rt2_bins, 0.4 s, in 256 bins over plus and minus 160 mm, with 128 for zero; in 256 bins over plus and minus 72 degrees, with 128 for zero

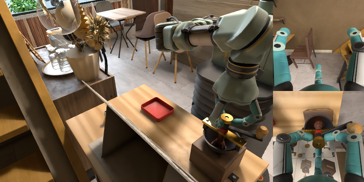R 427 154 181, 0 0 -100, 51 86 0, 30, tips 0 -23 133, 20 12 133, -20 11 133. L 399 508 381, 99 14 -7, 15 -89 43, 142, tips 0 82 147, 71 -41 147, -71 -41 147. Base. Camera 802 324 540, -43 -70 -57, -82 56 -7

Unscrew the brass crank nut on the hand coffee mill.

0 128 128 128 128 128 130 239 128 133 124 120 123 122 136 123 122 128 128 128 128 128 128 0 128 128 128 128 128 128 128 128 128 128 128 128
